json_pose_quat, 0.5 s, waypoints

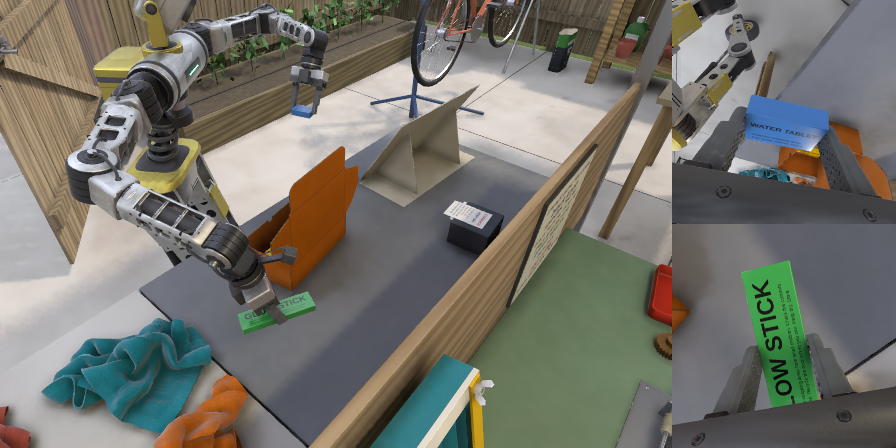R 420 -595 954, 30 16 -94, 47 -88 0, 42. L 383 163 1024, -16 -45 -88, 94 -34 0, 64. Base. Camera 576 -1166 1659, -5 77 -64, 100 7 0
{"right": {"position": [0.420, -0.595, 0.954], "rotation": [0.040, -0.955, -0.239, -0.168], "gripper": 0.042}, "left": {"position": [0.383, 0.163, 1.024], "rotation": [0.141, 0.795, 0.556, -0.199], "gripper": 0.064}, "base": [0.000, 0.000, 0.000]}

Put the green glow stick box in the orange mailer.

{"right": {"position": [0.417, -0.596, 0.954], "rotation": [0.041, -0.955, -0.239, -0.169], "gripper": 0.039}, "left": {"position": [0.384, 0.161, 1.024], "gripper": 0.062}, "base": [0.000, 0.000, -0.243]}
